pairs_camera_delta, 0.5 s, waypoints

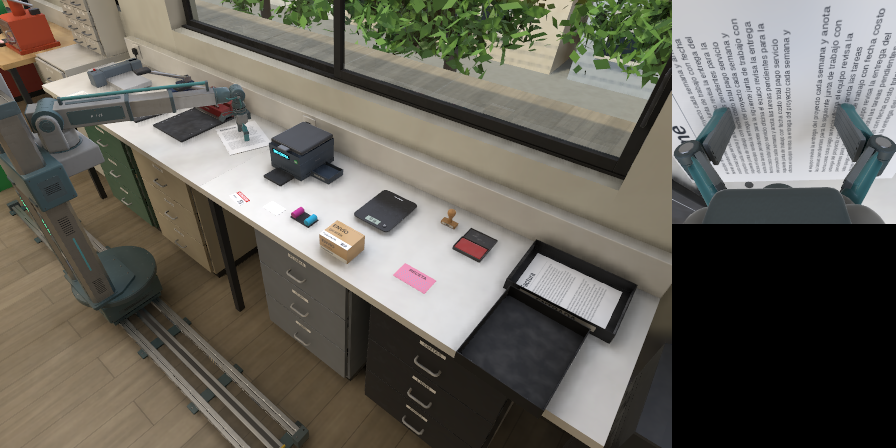R -467 -446 2187, 1 75 66, 44 59 -68, 96. Base. Camera 1101, -1 -75 -66

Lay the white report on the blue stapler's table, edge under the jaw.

position x=-40 y=+59 z=-68 rotation rx=+0.3 ry=+16.5 rz=+14.4
